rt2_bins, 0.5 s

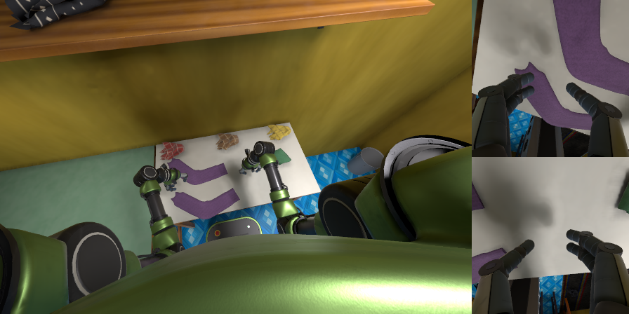R 415 -162 93, 1 -11 -99, 12 -99 11, 50, tips 0 -34 145, 12 33 147, -12 33 147. L 413 247 101, -1 -1 -100, 41 -91 0, 50, tips 0 34 145, 12 -33 147, -12 -33 146. Base. Head -11 63. Camera 94 -11 945, 45 -9 -89, -19 -98 0

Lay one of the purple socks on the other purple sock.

0 88 190 122 141 130 148 153 128 128 128 128 128 128 128 128 128 101 131 112 129 127 154 155 128 128 128 128 128 128 128 128 128 128 128 128 128 128
